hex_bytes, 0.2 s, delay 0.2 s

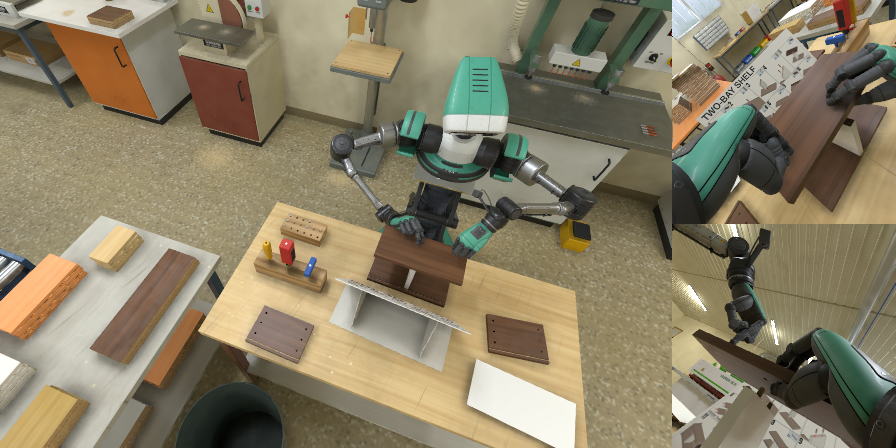R 329 1006 685, 33 15 -93, 18 -98 -10, 9, tips 15 27 125, 23 52 124, 5 51 122, -10 45 58, -22 42 51. L 441 984 636, -19 98 0, 79 16 59, 0, tips 21 -44 80, 17 -46 124, 6 -43 74, -10 -41 66, -22 -39 60. Base. Camera 1209, 2 80 60, 100 -3 0

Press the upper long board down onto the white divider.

7FA7C27DE800800800FFF8008008008008008008008008008008008008008008007FA80D86C800800800FFF800800800800800800800800800800800800800800800800800800
